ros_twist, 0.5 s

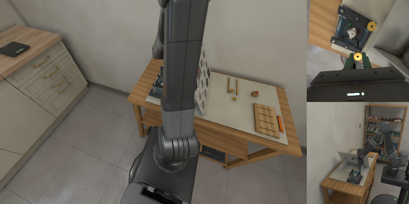R 431 127 151, 0 0 -100, 48 -88 0, 25. Base. Camera -101 26 728, 53 20 -82, 35 -94 0

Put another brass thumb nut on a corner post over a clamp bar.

twist: {linear: {x: 0.003, y: -0.003, z: -0.009}, angular: {x: 0.00, y: 0.00, z: 0.00}}
gripper: {position: 0.001}
cmd_vel: {linear: {x: 0.000, y: 0.000}, angular: {z: 0.000}}
